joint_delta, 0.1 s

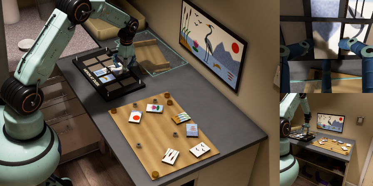R joints -26 34 90 3 52 -48, 465 255 50, -7 6 -100, 30 95 4, 44, tips 0 -33 147, 28 17 147, -20 12 144. Torso joints 286. Base. Camera -23 -1192 1171, 28 71 -64, 93 -37 0

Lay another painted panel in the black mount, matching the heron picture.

R501499502503498495485t500509497i492491497m500500500 B500500500
